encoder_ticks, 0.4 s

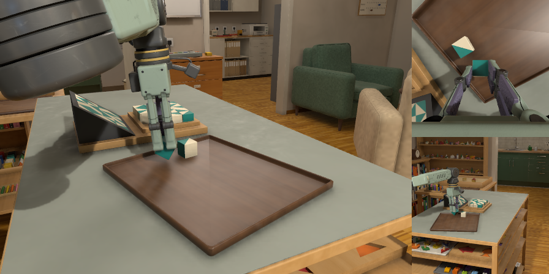R joints 52 102 -79 120 -79 93 88, 646 57 60, 7 -3 -100, -34 -94 1, 31. Torso joints 578. Base. Camera 472 -538 272, 38 86 -33, 91 -41 -2
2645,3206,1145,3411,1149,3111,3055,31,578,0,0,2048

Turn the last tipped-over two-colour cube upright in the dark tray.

2618,3165,1131,3267,1282,3182,2947,28,578,0,0,2048
